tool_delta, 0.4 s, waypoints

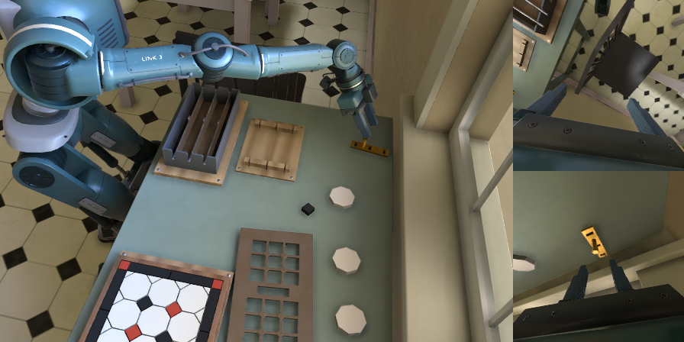R 318 782 831, 48 84 -26, 50 -1 87, 40. L 37 594 1202, 0 100 0, -13 0 99, 110. Base. Camera 1658, 3 76 65, 100 -4 0

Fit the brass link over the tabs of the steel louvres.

R519501527482494473500 L500500500 B500500500
